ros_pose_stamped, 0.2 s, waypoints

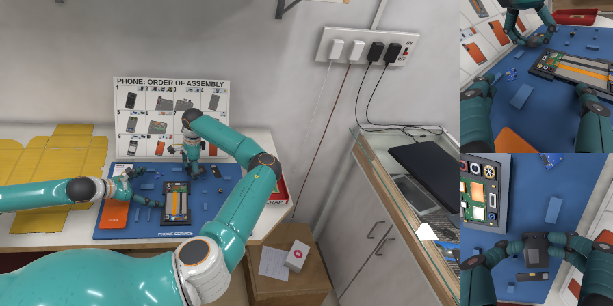R 586 -270 19, 2 0 -100, 98 17 2, 33, tips 0 -26 130, 12 24 131, -12 24 131. L 502 -126 37, 42 -76 -50, -91 -39 -17, 126, tips 0 74 146, 12 -74 147, -12 -74 147. Base. Camera -247 -166 849, 73 -21 -65, -19 -98 11
right_pose: {position: {x: 0.5856, y: -0.2702, z: 0.0192}, orientation: {x: 0.643, y: 0.766, z: 0.005, w: 0.006}}
right_gripper: {position: 0.0326}
right_thumb: {thumb_x: 0.0000, thumb_y: -0.0256, thumb_z: 0.1296}
right_index: {index_x: 0.0115, index_y: 0.0241, index_z: 0.1306}
right_middle: {middle_x: -0.0115, middle_y: 0.0242, middle_z: 0.1307}
left_pose: {position: {x: 0.5021, y: -0.1258, z: 0.0369}, orientation: {x: 0.698, y: -0.511, z: 0.456, w: 0.212}}
left_gripper: {position: 0.1261}
left_thumb: {thumb_x: 0.0000, thumb_y: 0.0742, thumb_z: 0.1456}
left_index: {index_x: 0.0115, index_y: -0.0740, index_z: 0.1466}
left_middle: {middle_x: -0.0115, middle_y: -0.0740, middle_z: 0.1466}
base: {forward: 0.0000, left: 0.0000, turn_left: 0.000}

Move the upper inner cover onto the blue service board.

right_pose: {position: {x: 0.5851, y: -0.2703, z: 0.0113}, orientation: {x: 0.640, y: 0.769, z: 0.006, w: 0.001}}
right_gripper: {position: 0.0178}
right_thumb: {thumb_x: 0.0000, thumb_y: -0.0216, thumb_z: 0.1284}
right_index: {index_x: 0.0115, index_y: 0.0222, index_z: 0.1290}
right_middle: {middle_x: -0.0115, middle_y: 0.0214, middle_z: 0.1297}
left_pose: {position: {x: 0.5019, y: -0.1295, z: 0.0333}, orientation: {x: 0.700, y: -0.508, z: 0.459, w: 0.204}}
left_thumb: {thumb_x: 0.0000, thumb_y: 0.0754, thumb_z: 0.1451}
base: {forward: -0.0002, left: -0.0001, turn_left: 0.000}
